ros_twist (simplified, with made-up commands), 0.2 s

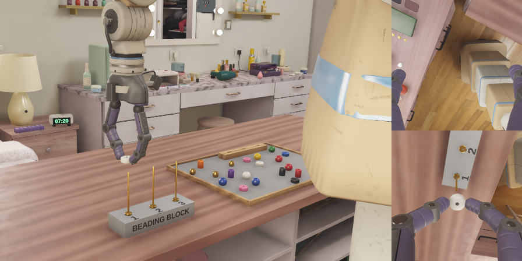R 454 -120 151, 0 0 -100, -95 31 0, 18, tips 0 -17 146, 0 18 147. L 454 282 307, 0 0 -100, 0 -100 0, 126, tips 0 75 146, 0 -74 147. Base. Camera 55 604 410, 33 -91 -25, -93 -35 4

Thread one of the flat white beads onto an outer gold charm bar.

right_twist: {linear: {x: 0.002, y: -0.013, z: -0.036}, angular: {x: 0.00, y: 0.00, z: 0.00}}
right_gripper: {position: 0.004}
right_thumb: {thumb_x: 0.000, thumb_y: 0.000, thumb_z: 0.000}
right_index: {index_x: 0.000, index_y: 0.000, index_z: 0.000}
left_twist: {linear: {x: 0.000, y: 0.000, z: 0.000}, angular: {x: 0.00, y: 0.00, z: 0.00}}
left_gripper: {position: 0.126}
left_thumb: {thumb_x: 0.000, thumb_y: 0.000, thumb_z: 0.000}
left_index: {index_x: 0.000, index_y: 0.000, index_z: 0.000}
cmd_vel: {linear: {x: 0.000, y: 0.000}, angular: {z: 0.00}}
